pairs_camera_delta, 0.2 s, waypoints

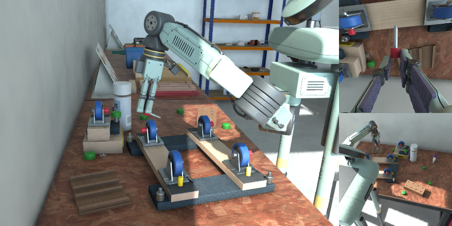R -78 -22 988, -21 94 27, 21 31 -93, 17. Base. Camera 513, 3 -95 -31

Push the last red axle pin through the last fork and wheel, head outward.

position x=+3 y=+26 z=-43 rotation rx=+1.7 ry=+0.6 rz=-8.1 grip=-17 | base forward=+0 left=+0 turn_left=+0.0
